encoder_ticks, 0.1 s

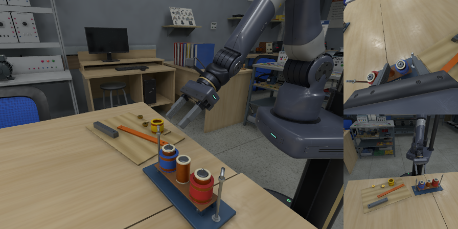R joints -15 30 117 149 18 22, 517 161 945, 68 35 -65, 46 -89 0, 62. Torso joints 504. Base. Camera 540 636 1160, -2 -92 -39, -100 2 1
1876,2393,3374,3745,2255,2293,62,504,0,0,2048

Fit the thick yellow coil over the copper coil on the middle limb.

1882,2340,3360,3689,2130,2409,62,504,0,0,2048
